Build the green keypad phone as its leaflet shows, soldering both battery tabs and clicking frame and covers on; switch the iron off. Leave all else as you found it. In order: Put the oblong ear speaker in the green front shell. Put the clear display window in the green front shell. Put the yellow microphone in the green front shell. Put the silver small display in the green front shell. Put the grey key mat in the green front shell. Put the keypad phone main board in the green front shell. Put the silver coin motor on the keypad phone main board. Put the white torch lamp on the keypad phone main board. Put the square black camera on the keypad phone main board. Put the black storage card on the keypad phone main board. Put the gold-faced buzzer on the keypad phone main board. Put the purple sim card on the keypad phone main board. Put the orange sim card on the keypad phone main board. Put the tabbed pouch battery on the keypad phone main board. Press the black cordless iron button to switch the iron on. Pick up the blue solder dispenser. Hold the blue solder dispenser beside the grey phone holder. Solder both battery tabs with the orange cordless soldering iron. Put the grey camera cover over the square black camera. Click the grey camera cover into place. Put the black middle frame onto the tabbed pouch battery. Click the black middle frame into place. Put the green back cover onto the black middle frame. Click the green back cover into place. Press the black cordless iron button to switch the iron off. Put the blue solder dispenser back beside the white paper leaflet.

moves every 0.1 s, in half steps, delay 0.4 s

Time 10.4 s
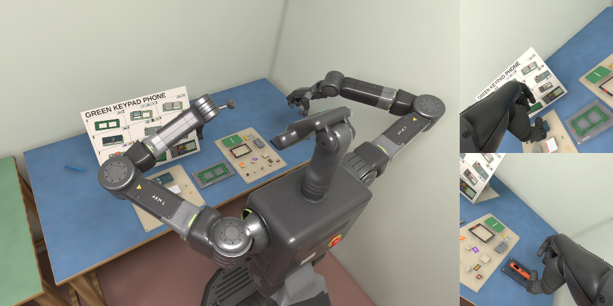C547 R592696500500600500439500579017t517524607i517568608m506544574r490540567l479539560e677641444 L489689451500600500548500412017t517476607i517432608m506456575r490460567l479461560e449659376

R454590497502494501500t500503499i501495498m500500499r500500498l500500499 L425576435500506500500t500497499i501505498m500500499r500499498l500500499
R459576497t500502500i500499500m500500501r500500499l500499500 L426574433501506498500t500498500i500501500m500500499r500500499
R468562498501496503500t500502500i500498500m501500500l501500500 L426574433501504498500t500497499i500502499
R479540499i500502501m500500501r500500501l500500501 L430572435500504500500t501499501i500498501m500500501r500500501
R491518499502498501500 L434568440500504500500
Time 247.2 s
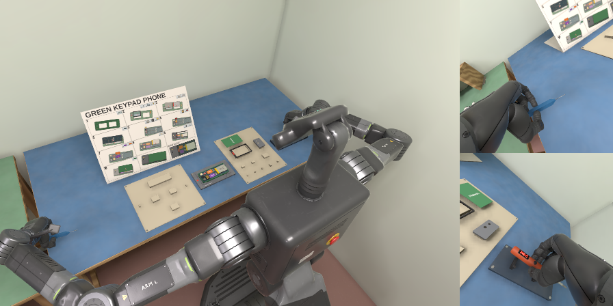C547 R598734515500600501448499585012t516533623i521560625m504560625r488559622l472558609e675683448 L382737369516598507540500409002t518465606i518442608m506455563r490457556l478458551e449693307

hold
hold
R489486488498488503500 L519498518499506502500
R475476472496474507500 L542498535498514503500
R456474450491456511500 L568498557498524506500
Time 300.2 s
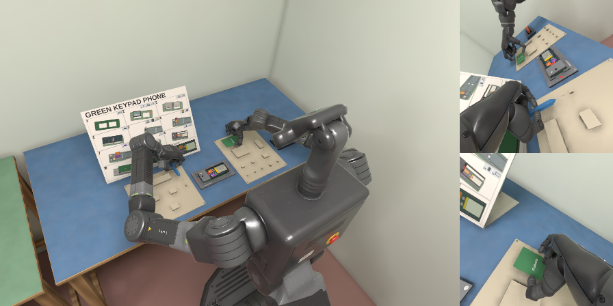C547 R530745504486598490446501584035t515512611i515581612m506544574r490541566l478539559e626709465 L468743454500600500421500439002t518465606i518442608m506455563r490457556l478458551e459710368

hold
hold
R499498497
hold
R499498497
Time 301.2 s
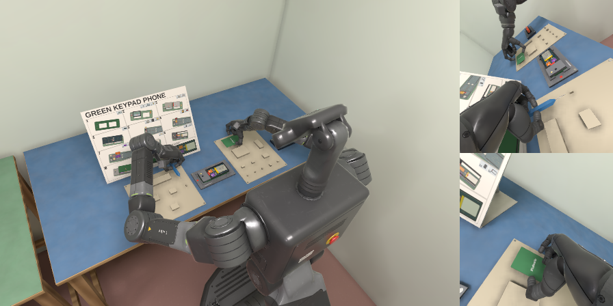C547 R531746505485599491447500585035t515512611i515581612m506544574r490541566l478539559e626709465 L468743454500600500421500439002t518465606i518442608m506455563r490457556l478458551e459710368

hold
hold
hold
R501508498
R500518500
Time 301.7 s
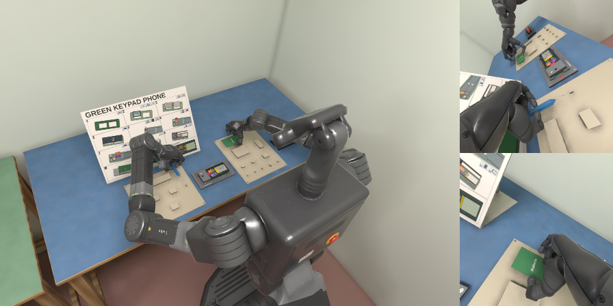C547 R531746505485599491447500585035t515512611i515581612m506544574r490541566l478539559e626709465 L468743454500600500421500439002t518465606i518442608m506455563r490457556l478458551e459710368

hold
R501506498
R501498498
hold
hold
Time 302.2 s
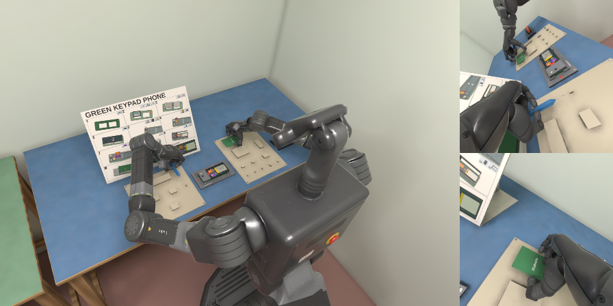C547 R530749505485599491447500585035t515512611i515581612m506544574r490541566l478539559e626710465 L468743454500600500421500439002t518465606i518442608m506455563r490457556l478458551e459710368

hold
R501498498t501503496i501497496
R501500498t501505495i501495496
R501502498t501505496
R501504498t500505498i500496499
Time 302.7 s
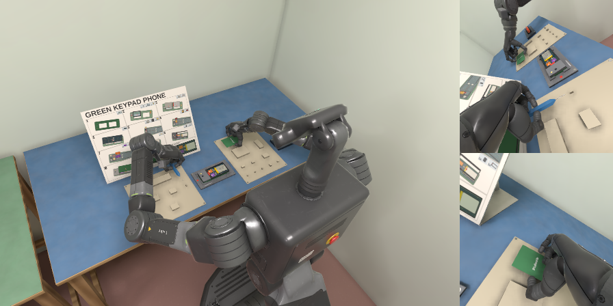C547 R531749505485599491447500585035t515512611i515581612m506544574r490541566l478539559e626710464 L468743454500600500421500439002t518465606i518442608m506455563r490457556l478458551e459710368

Rt500503500i500495500
Rt500499500i501495500
Rt500499500i501495500
Ri501495500
Ri500495501
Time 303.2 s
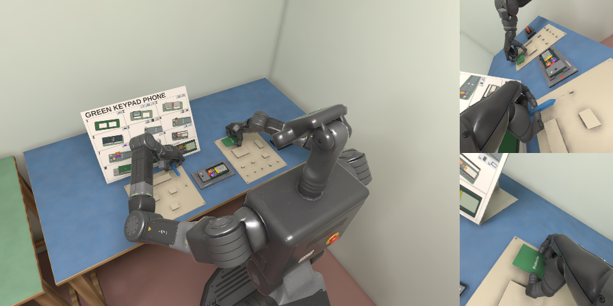C547 R531750505485599491447500585027t516517607i516575607m506544574r490541566l478539559e626710464 L468743454500600500421500439002t518465606i518442608m506455563r490457556l478458551e459710368

Ri500496501
Ri500496501
R501492498i501495500
R501480498i501495500
R501474498i501495500
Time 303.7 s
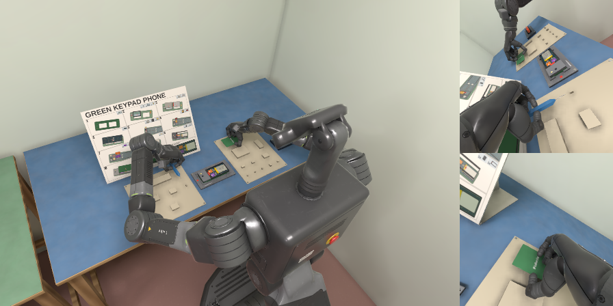C547 R531750505485599491447500585024t516516607i517568607m506544574r490541566l478539559e626710464 L468743454500600500421500439002t518465606i518442608m506455563r490457556l478458551e459710368

R501480498i500495500
Ri500495500
Ri500495500
Ri501495500
Ri501495500
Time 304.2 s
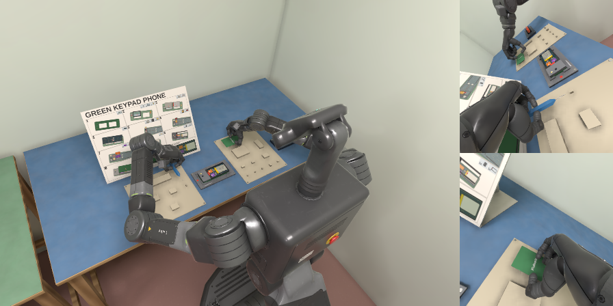C547 R531747505485599491447500585021t516516607i518561608m506544574r490541566l478539559e626709465 L468743454500600500421500439002t518465606i518442608m506455563r490457556l478458551e459710368

Rt500501500i500499500
Rt500504499i500498498m500500499r500500499l501500499
Rt500501500i500499500r500499500l501500500
Rt501505500i500498500m500500501
Rt501505500r500500501
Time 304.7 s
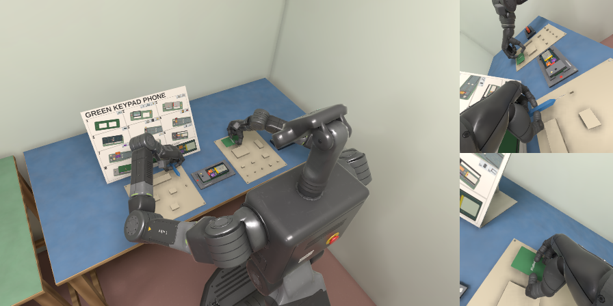C547 R531746505485599491447500585017t516517607i519553608m506544574r490541566l478539559e626709465 L468743454500600500421500439002t518465606i518442608m506455563r490457556l478458551e459710368

Rt501505500
Rt500505500i500499500
R499490497t500503500i498515500
R499480497t500496500i498521500
R498476499t497490501i497523500
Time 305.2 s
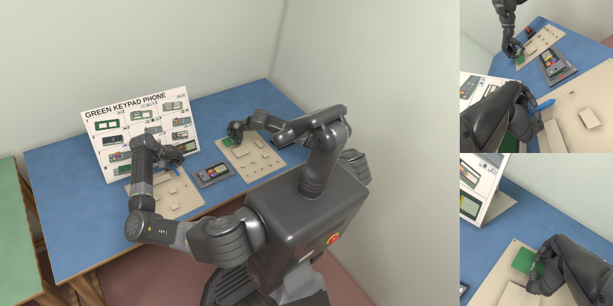C547 R531746505485599491447500585011t517522607i519552608m506543574r490540566l479539559e626709465 L468743454500600500421500439002t518465606i518442608m506455563r490457556l478458551e459710368

R501484498t498487505i498517505
Ri498510504
hold
hold
hold
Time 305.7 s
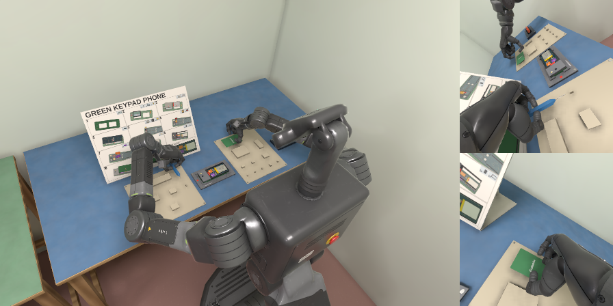C547 R530744505485599491447500585025t515519608i516575608m506544575r490540566l479539559e626708465 L468743454500600500421500439002t518465606i518442608m506455563r490457556l478458551e459710368

hold
hold
hold
hold
R500510500
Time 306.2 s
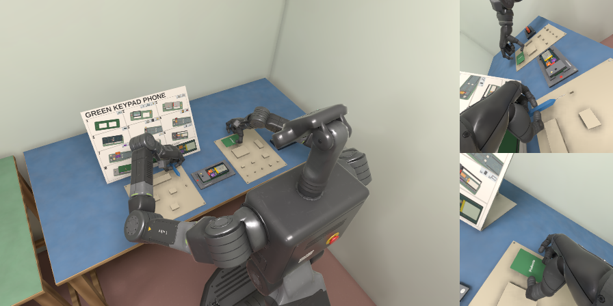C547 R531743505485599491447500585036t515512612i515582612m506544575r490540566l479539559e626708465 L468743454500600500421500439002t518465606i518442608m506455563r490457556l478458551e459710368

R500520500
R501520498
hold
hold
hold
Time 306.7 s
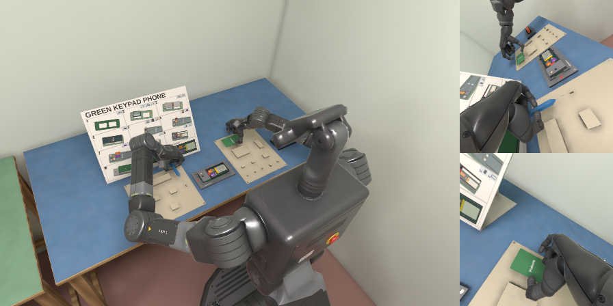C547 R530745505485599491447500585036t515512612i515582612m506544575r490540566l479539559e626708465 L468743454500600500421500439002t518465606i518442608m506455563r490457556l478458551e459710368

hold
hold
hold
hold
hold
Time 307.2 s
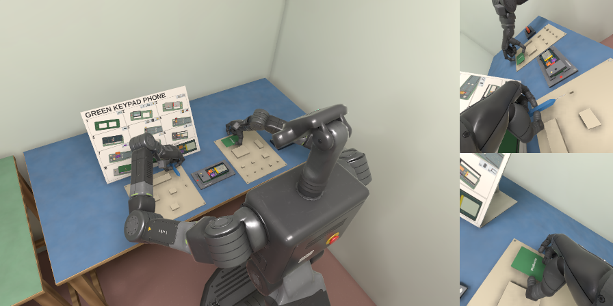C547 R531747505485599491447500585036t515512612i515582612m506544575r490540566l479539559e626709465 L468743454500600500421500439002t518465606i518442608m506455563r490457556l478458551e459710368

R500506500
R500514500
R498516499
hold
hold
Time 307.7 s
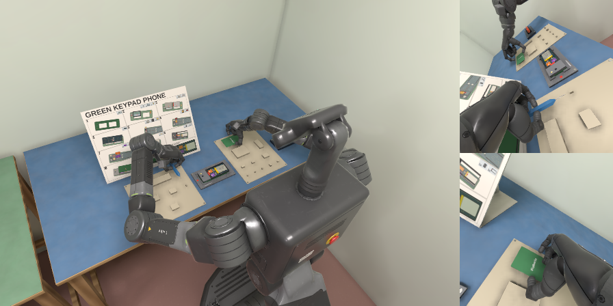C547 R531747505485599491447500585036t515512612i515582612m506544575r490540566l479539559e626709465 L468743454500600500421500439002t518465606i518442608m506455563r490457556l478458551e459710368

hold
R501498498t501503496i501497496
R501500498t501505495i501495496
R501502498t501505496i501495497
R501502498t501505498i501496499
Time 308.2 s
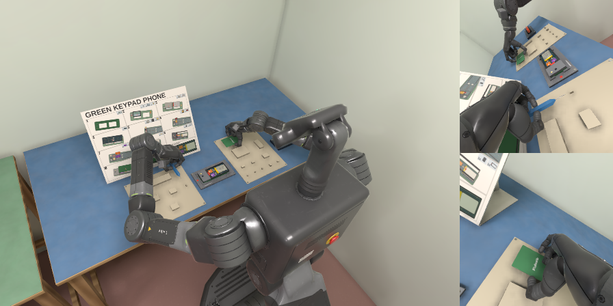C547 R530749506485599491447500585036t515512612i515582612m506544575r490540566l479539559e625710464 L468743454500600500421500439002t518465606i518442608m506455563r490457556l478458551e459710368

R501502498t499501500i500499500m500500499
Rt499503500i500496499m500500497r500500498l500500498
Rr500500497
Rm500500497r500500497l500500497
Rm500500497r500500497
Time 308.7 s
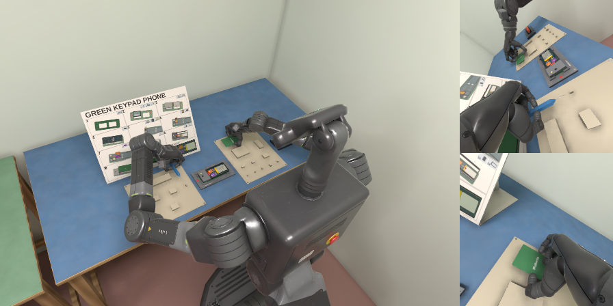C547 R530750506485599491447500585030t517516607i516578608m506544574r490540566l479539559e626710464 L468743454500600500421500439002t518465606i518442608m506455563r490457556l478458551e459710368

Rm500500497r500500497l501501498
Rm500500497r500500497l501501498
R501496498
R501490498m500500497r500501498l500500498 Lt501493496i501505498
R501484498
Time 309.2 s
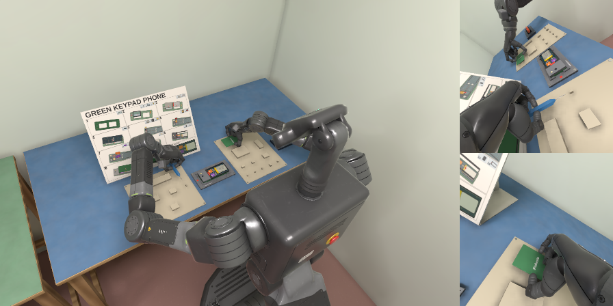C547 R530750506485599491447500585030t516516608i516578608m506544570r490540562l479539556e625711464 L468743454500600500421500439002t518465606i518442608m506455563r490457556l478458551e459710368

R501478498500500500500
R501480498m500501499r500501498l500501499
hold
hold
hold
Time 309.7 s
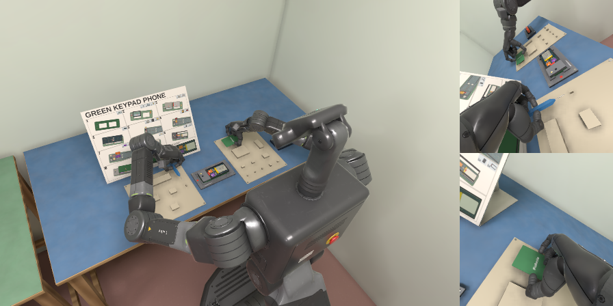C547 R530748506485599491447500585030t516516608i516578608m506544566r490541559l479540553e625710464 L468743454500600500421500439001t518465606i518442608m506455563r490457556l478458551e459710368

R493490478
R486484455
R476486424499500502500e492510494
R470492404e488518490
R463496389499500504500e477526485
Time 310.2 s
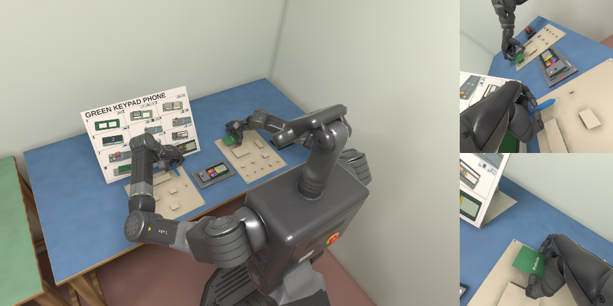C547 R530746506486599491447500585030t516516608i516578608m506545565r490542557l478541552e625709465 L468743454500600500421500439001t518465606i518442608m506455563r490457556l478458551e459710368

R462498386e470530480
R462500386
R464498388499500502500
R468500400499500502500
R472502412 Lt500494497i501506496
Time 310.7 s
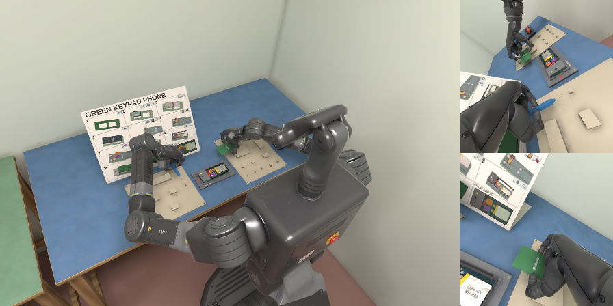C547 R523744486484598491447499585030t516516608i516578608m506545565r490542557l478541552e623713463 L468743454500600500421500439001t518465606i518442608m506455563r490457556l478458551e459710368

R480506436499500502500
R486510455
R495508478
R499504490
hold
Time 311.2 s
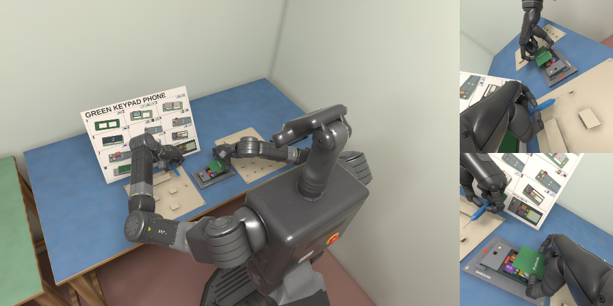C547 R515745462482598490447499585030t516516608i516578608m506545565r490542557l478541552e614720457 L468743454500600500421500439001t518465606i518442608m506455563r490457556l478458551e459710368

hold
hold
hold
hold
R502498501
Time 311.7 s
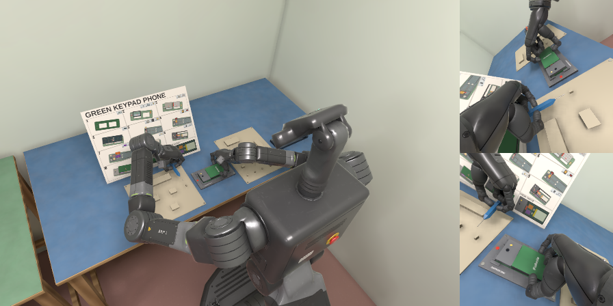C547 R514747458482598490447499585030t516516608i516578608m506545565r490542557l478541552e611723455 L468743454500600500421500439001t518465606i518442608m506455563r490457556l478458551e459710368

hold
hold
R503498499
hold
hold
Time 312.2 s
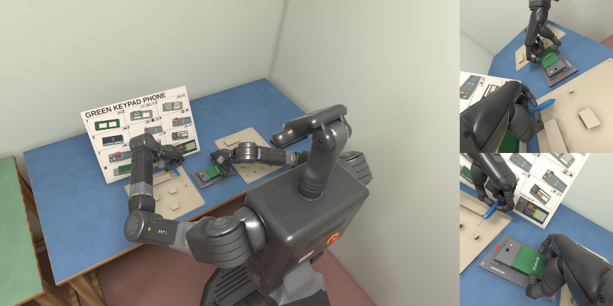C547 R514747458482598490447499585030t516516608i516578608m506545565r490542557l478541552e611723455 L468743454500600500421500439001t518465606i518442608m506455563r490457556l478458551e459710368

hold
hold
hold
hold
R503496499498498503500
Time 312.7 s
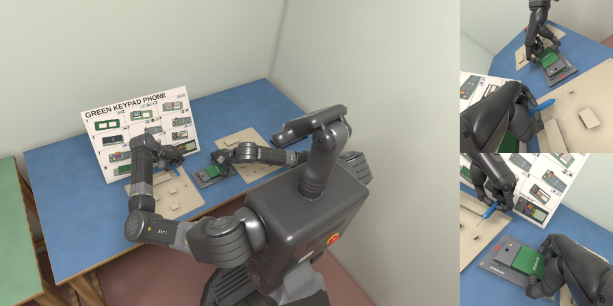C547 R514747458482598490447499585030t516516608i516578608m506545565r490542557l478541552e611723455 L468743454500600500421500439001t518465606i518442608m506455563r490457556l478458551e459710368

R504496498494496506500
R504498498492496504500
R501500498
R501502498
R501502498
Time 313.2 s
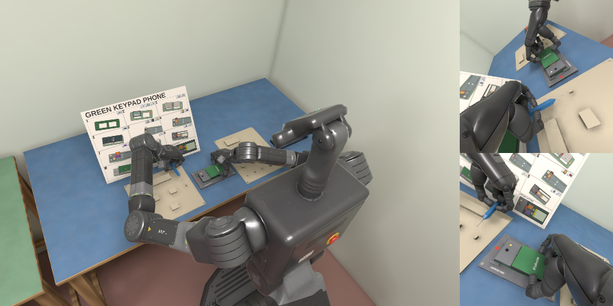C547 R514746458481598489447499585030t516516608i516578608m506545565r490542557l478541552e612723455 L468743454500600500421500439001t518465606i518442608m506455563r490457556l478458551e459710368

R501502498
hold
hold
hold
Rt500502500i500498500
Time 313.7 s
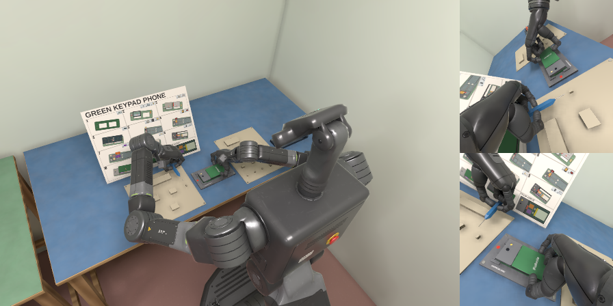C547 R514747458480597486445501584030t516516608i516578608m506545565r490542557l478541552e613723455 L468743454500600500421500439001t518465606i518442608m506455563r490457556l478458551e459710368

Rt500501500i500499500
R501494498t500499501i500501501
R501488498t500498503i500502503
R501484498
Rt500499501m500499504r500499502l500499502
